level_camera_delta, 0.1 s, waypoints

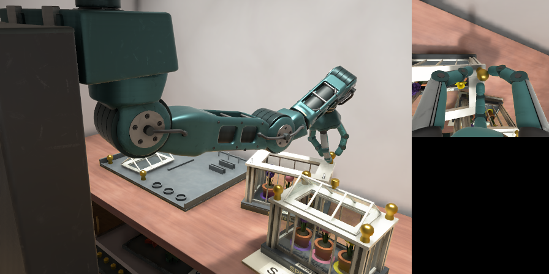R 383 387 952, 30 95 4, 57 -15 -81, 34, tips 0 -25 152, 22 13 153, -21 12 152. Base. Camera 573, 1 34 94, 100 -2 0

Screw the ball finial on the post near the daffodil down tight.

R500500500500501500491t500505500i495497500m504498500 B500500500
